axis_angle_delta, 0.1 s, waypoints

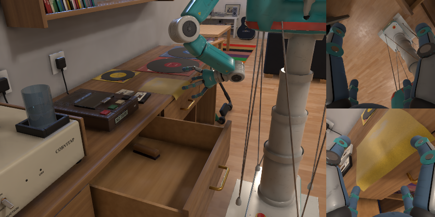R 103 -427 194, 2 -94 -34, 1 34 -94, 118, tips 0 -66 123, 65 0 123, 0 65 123, -66 0 123. L 418 -27 605, 0 0 -100, 0 -100 0, 126, tips 0 73 123, 73 0 123, 0 -73 123, -73 0 123. Camera 1247 -38 623, -83 -38 -42, -40 92 -3

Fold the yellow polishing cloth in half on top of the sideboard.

right position: -0.1 -0.1 -0.6; rotation: -1.00 0.00 -0.10 4.5; gripper: 11.8; thumb: 0.0 -0.1 0.0; index: 0.1 0.0 0.0; middle: 0.0 0.1 0.0; ring: 0.0 0.0 0.0
left position: 0.0 0.0 -0.1; rotation: -0.10 -0.99 -0.08 0.2
